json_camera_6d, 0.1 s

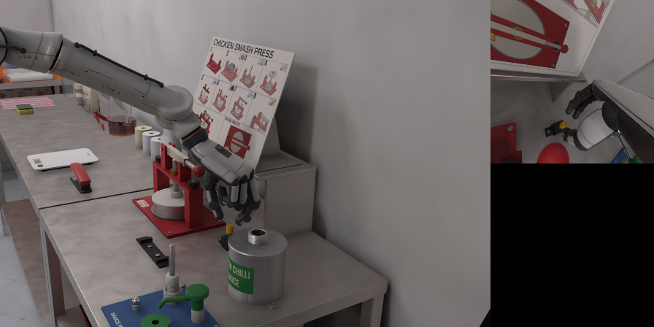R -37 123 1253, -3 94 33, 97 11 -22, 31, tips 21 40 176, 34 93 178, 9 93 178, -14 57 94, -30 55 85. Base. Camera 615, 2 -95 -33
{"arm": {"position": [-0.037, 0.123, 1.253], "rotation": [0.246, -0.310, 0.918, 0.969, 0.107, -0.224], "gripper": 0.031, "thumb": [0.021, 0.040, 0.176], "index": [0.034, 0.093, 0.178], "middle": [0.009, 0.093, 0.178], "ring": [-0.014, 0.057, 0.094], "little": [-0.030, 0.055, 0.085]}, "base": [0.000, 0.000, 0.000]}

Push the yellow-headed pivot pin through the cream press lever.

{"arm": {"position": [-0.037, 0.128, 1.256], "rotation": [0.246, -0.310, 0.918, 0.969, 0.107, -0.224], "gripper": 0.031, "thumb": [0.021, 0.040, 0.176], "index": [0.034, 0.092, 0.178], "middle": [0.009, 0.093, 0.177], "ring": [-0.014, 0.057, 0.094], "little": [-0.030, 0.055, 0.085]}, "base": [0.000, 0.000, 0.000]}
